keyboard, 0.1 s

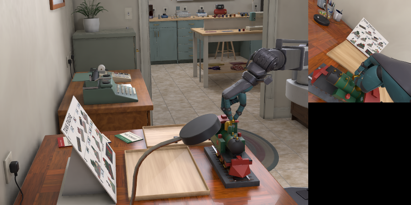R 268 448 1409, -2 100 2, -100 -2 -7, 2, tips 15 38 121, 24 56 121, 6 55 123, -8 29 64, -17 31 57. Base. Camera 659, -1 26 96, 100 3 0

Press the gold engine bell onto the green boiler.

> f8 s1 x2
